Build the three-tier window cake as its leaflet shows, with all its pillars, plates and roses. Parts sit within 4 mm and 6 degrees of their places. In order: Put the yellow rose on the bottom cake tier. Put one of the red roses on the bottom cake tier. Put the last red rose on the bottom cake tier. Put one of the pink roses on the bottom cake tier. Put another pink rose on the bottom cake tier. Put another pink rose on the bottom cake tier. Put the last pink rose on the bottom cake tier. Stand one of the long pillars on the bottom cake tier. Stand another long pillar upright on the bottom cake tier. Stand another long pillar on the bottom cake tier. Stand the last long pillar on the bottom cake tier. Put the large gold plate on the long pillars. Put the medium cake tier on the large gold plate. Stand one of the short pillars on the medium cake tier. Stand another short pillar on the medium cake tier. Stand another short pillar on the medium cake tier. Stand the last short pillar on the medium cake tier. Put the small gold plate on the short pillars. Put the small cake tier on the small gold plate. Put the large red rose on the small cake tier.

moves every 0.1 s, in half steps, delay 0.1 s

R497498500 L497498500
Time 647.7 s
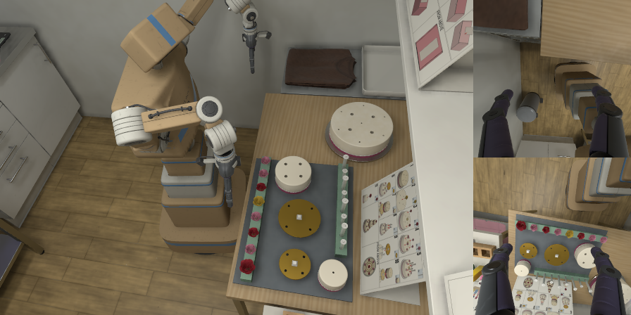C554 R470738399500600500506500600126t500426646i500574647e413666401 L491763576500600500495500400126t500575646i500426647e459688618

R497492500 L497494500
R497482500e504484501 L497482500e501486498
R496468502e503470500 L497468500e501470498
R496456502e504460501 L497456500e500460497
R499446502e506454509 L498446503e498454496
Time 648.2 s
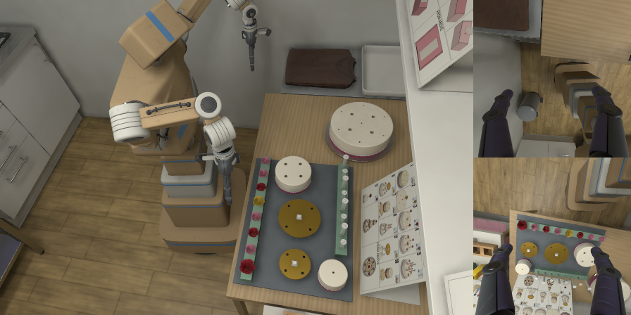C554 R470731399500600500506500600126t500426646i500574647e413660402 L491757576500600500495500400126t500575646i500426647e459682618

R499446502e506454509 L499446502e498454496
R497454500e505458504 L497454500e501458496
R497460500e506462499 L497460500e502462497
R499456502e504460501 L497456500e500460497
R499458502e504460501 L497458500e501460498
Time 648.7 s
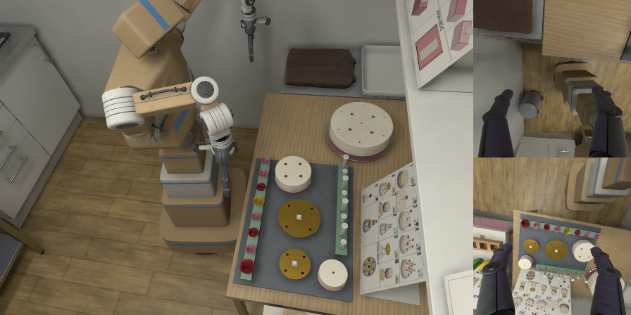C554 R470719399500600500506500600126t500426646i500574647e413649402 L491744576500600500495500400126t500575646i500426647e458670618

R497458500e504458501 L497458500e502460497
R496456502e504458501 L499458502e502460497
R496456502e504460501 L499458502e501458498
R497462500e505462496 L497464500e503462500
R497476500e506472492 L497476500e506472499
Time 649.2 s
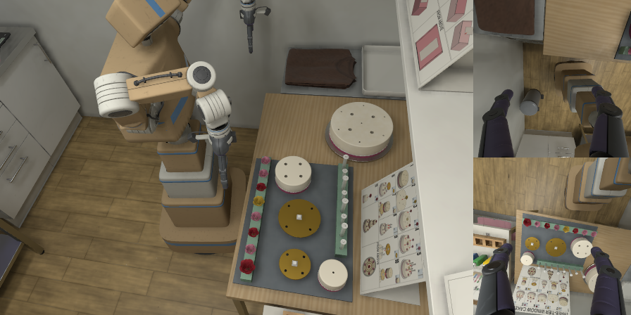C554 R470708399500600500506500600126t500426646i500574647e413637402 L491734576500600500495500400126t500575646i500426647e458659618

R499490502
hold
hold
hold
hold
B500500499
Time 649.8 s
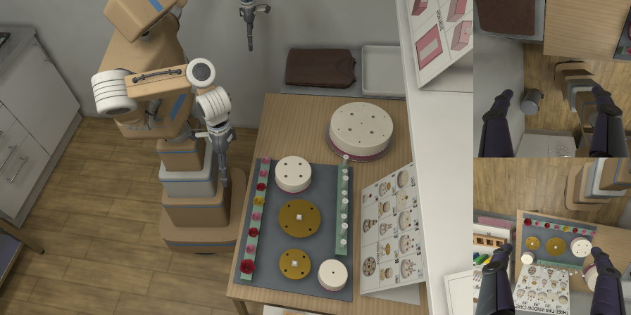C554 R470707399500600500506500600126t500426646i500574647e413636401 L491733576500600500495500400126t500575646i500426647e459658618

B502498493
B506495484
B509492474
B512490465
B515487456
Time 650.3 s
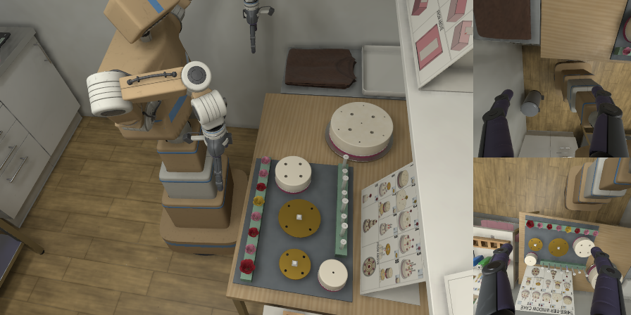C554 R466707392500600500511500599126t500426646i500574647e409636397 L498733568500600500489500401126t500575646i500426647e470658610

B517485449
B520482440
B522480435
B523478429
B524477425
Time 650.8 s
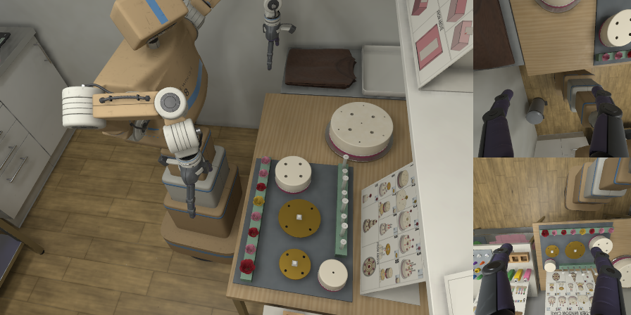C554 R448707370500600500533500595126t500426646i500574647e392636387 L517733535500600500468500405126t500575646i500426647e500658580

B526476422
B526476420
B527475418
B526475420
B526475419
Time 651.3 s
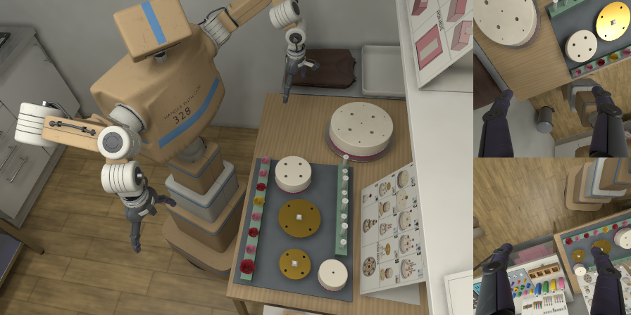C554 R417707347500600500559500581126t500426646i500574647e367636380 L531733484500600500441500419126t500575646i500426647e528658532

B525477423
B525477426
B523479432
B520481439
B518483444
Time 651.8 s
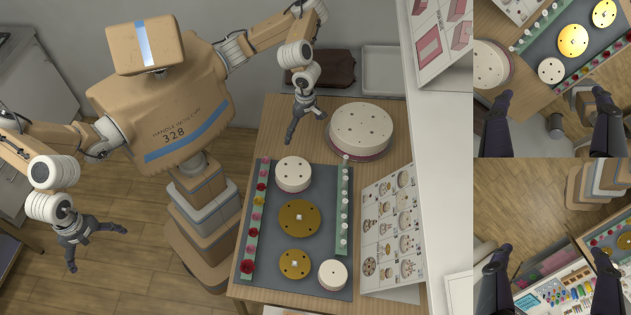C554 R382707335500600500579500562126t500426646i500574647e345636380 L530733436500600500421500438126t500575646i500426647e540658484

B516486452
B513488460
B510491469
B508494479
B504497490
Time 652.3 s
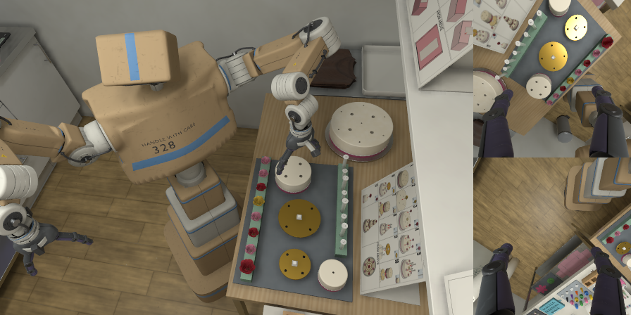C554 R361707332500600500588500548126t500426646i500574647e334636382 L523732408500600500412500452126t500575646i500426647e541658459

hold
hold
hold
hold
hold
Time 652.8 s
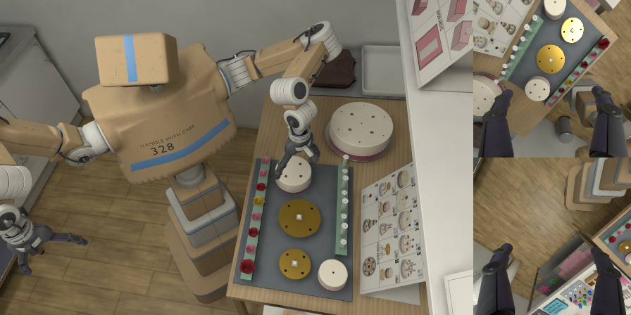C554 R361707333500600500588500548126t500426646i500574647e333636382 L523733408500600500412500452126t500575646i500426647e541658457

L499500502500498500500
L498508503499490504500
L493524502497478510500e520532500
L492540501496462515500e532552504
L490554503497444520500e537568510
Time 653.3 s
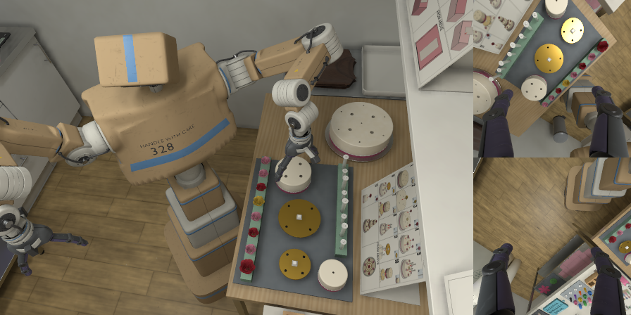C554 R361707333500600500588500548126t500426646i500574647e333636382 L522736407495600499419495442126t500575646i500426647e545664458

L491564506498426526500e543586522
L494570511501414528500e542594534
L501570518505404526500e537592548
L511568526508398526500e527592558
L518560529512400524500e520578563
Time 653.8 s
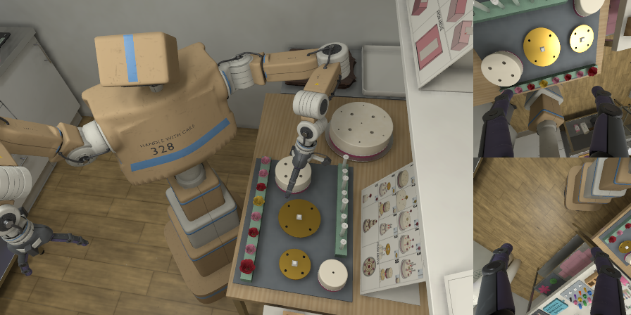C554 R361707333500600500588500548126t500426646i500574647e333636382 L521757410475596487495486401126t500575646i500426647e555688469

L525554534513406520500e512562564
L526546535514414515500e505548559
L524532531510434510500e502528547
L518522526508454506500e498518536
L509510514503474502500e500512517
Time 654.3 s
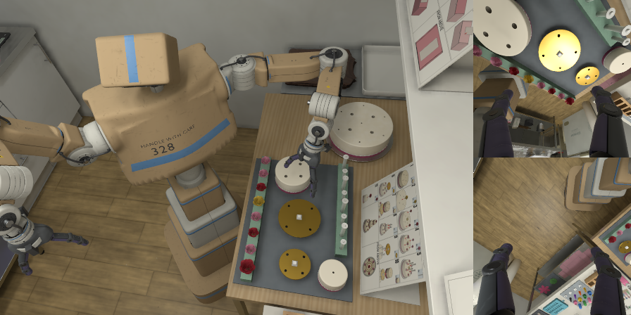C554 R361707333500600500588500548126t500426646i500574647e333636382 L527768417474594480559499419126t500575646i500426647e557699484

hold
hold
hold
hold
L498496503
L496494502
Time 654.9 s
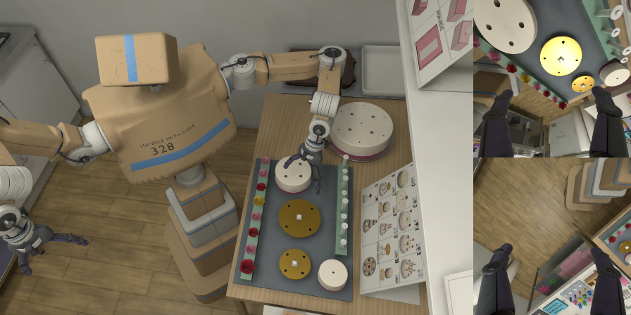C554 R361707333500600500588500548126t500426646i500574647e333636382 L528769418475594479564500423126t500575646i500426647e556700485

L496494502
hold
hold
L481508506t500498500i500502500
L460522507499500502500t500488500i500512500
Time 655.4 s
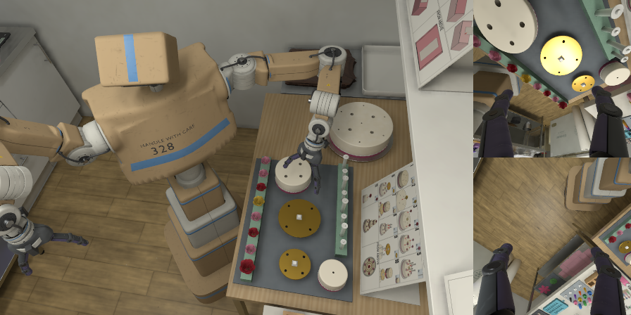C554 R361707333500600500588500548126t500426646i500574647e333636382 L527768418475594478564500423126t500574646i500426647e556700485

L436536509495502506500t500488500i500512500
L419546511493504510500t500490500i500511500
L412552514492506511500t500493500i500511500
L408554516489506514500t500495500i500511500
L411556515489506514500t500495500i500511500
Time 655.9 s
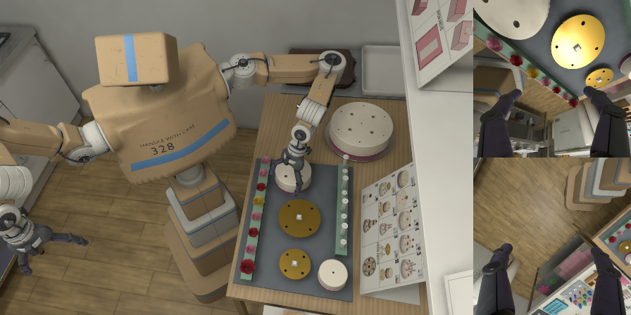C554 R361707333500600500588500548126t500426646i500574647e333636382 L508781421468591475562500421098t500558647i500444647e556708484

L414562515489506514500t500494500i500511500
L429570511490506513500t500493500i500504500
L448576509493504510500t500492500i500504500
L472564507495502506500t500492500i500504500e488536499
L488548506t500502500
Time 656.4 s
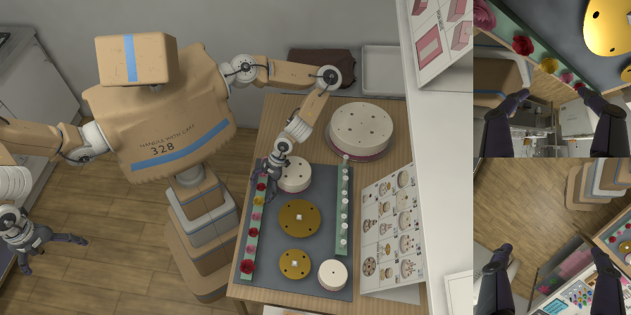C554 R361707333500600500588500548126t500426646i500574647e333636382 L489799423456585471557501418076t500548646i500455647e552721483

L498522503t500492499i500519497
L499506502498500499500t500498500i500501500
Lt500497500
Lt500499500
Lt500499500
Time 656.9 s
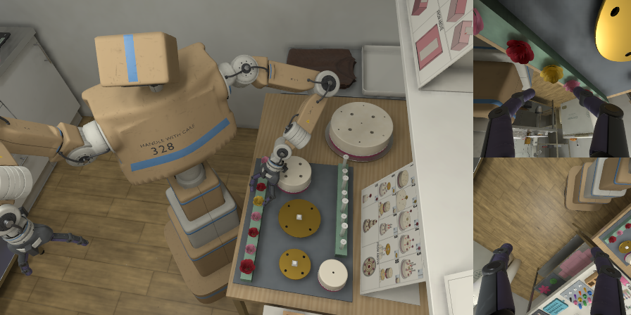C554 R361707333500600500588500548126t500426646i500574647e333636382 L488804423456585470557500418067t500544646i500460647e552722483

hold
L500498503
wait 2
L502510501t500495500i500505500
L503522502
L503528502t500495500i500505500
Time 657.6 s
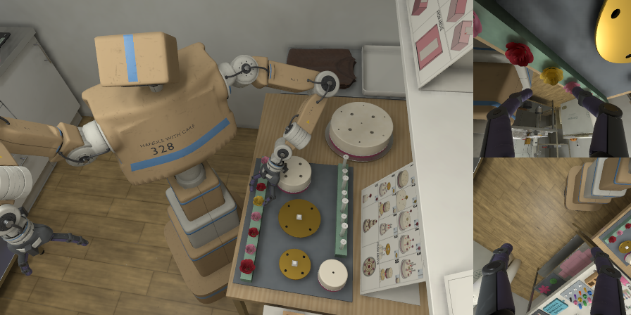C554 R361707333500600500588500548126t500426646i500574647e333636382 L489806423456585470557501418061t500539646i500462647e551724484

L502528501t500495500i500505500
L499526502t500495500i500505500
L499520502t500495500i500505500
L499512502t500494500i500506500
L499502502t500494500i500506500
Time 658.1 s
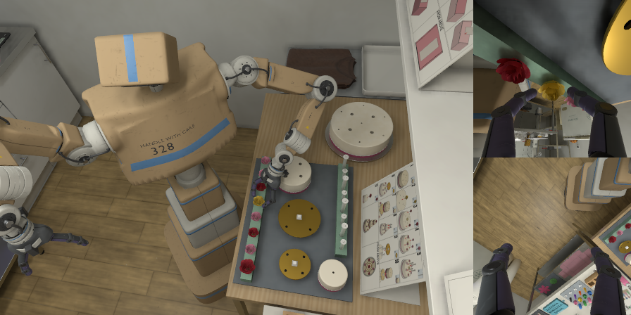C554 R361707333500600500588500548126t500426646i500574647e333636382 L489813423456585470557501418046t500531646i500469647e550727483

Lt500494500i500506500
Lt500497499i500504499
Lt500493498i500511497
Lt500489497i500517495
Lt500488497i500518495
Lt500488497i500518495
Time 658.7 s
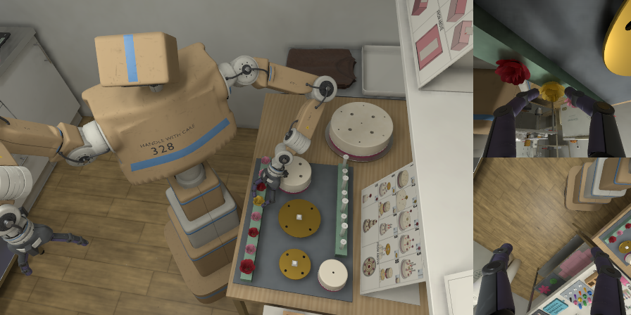C554 R361707333500600500588500548126t500426646i500574647e333636382 L489813423456585470557500418041t500529646i500471647e550727483

L499494502
L499476502
L502454501
L505432504500496500500
L512418507500492500500
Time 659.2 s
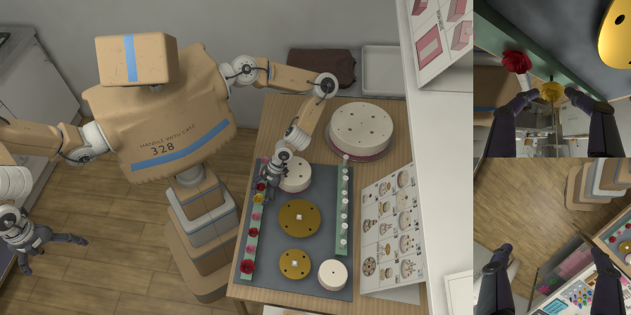C554 R361707333500600500588500548126t500426646i500574647e333636382 L490804424457585469558500419041t500528646i500471647e552722485

L538422516500482500500
L562434527502472501500
L580452533502464501500
L588470536500462500500
L591486539500462500500
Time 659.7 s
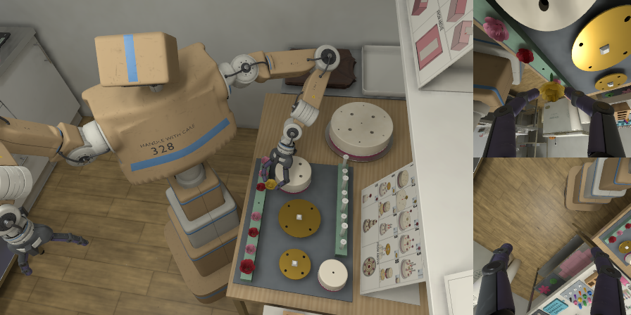C554 R361707333500600500588500548126t500426646i500574647e333636382 L507789430467585459578500437041t500528646i500471647e552706504

L594492541500460500500
L593494543499460502500
L591494546500460500500
L590494547500460500500e472460547
L588494549500462500500
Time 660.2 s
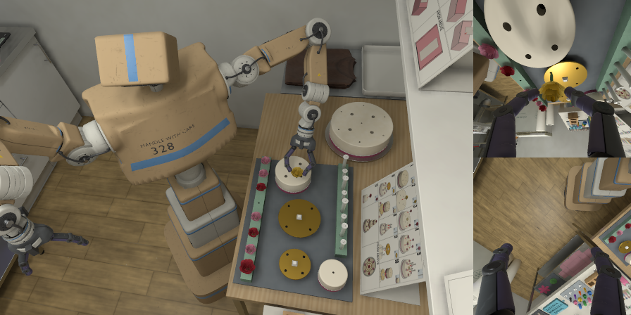C554 R361707333500600500588500548126t500426646i500574647e334636382 L533788441483585450595501469041t500528646i500471647e545692519

L586494552498462499500
L581494556501462498500
L581494559501460498500
L578494559500460500500
L577494563498460499500e479486522
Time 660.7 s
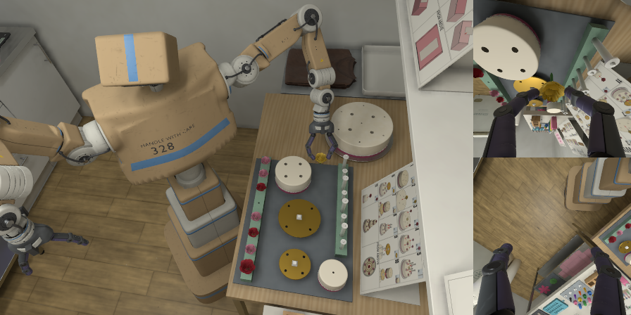C554 R361707333500600500588500548126t500426646i500574647e334636382 L556787456502585447600501505041t500528646i500471647e539684527

L576494565500462497500e480490520
L572494564501462498500e482492517
L571494569500460500500
L569492572500460500500
L566492572501462498500
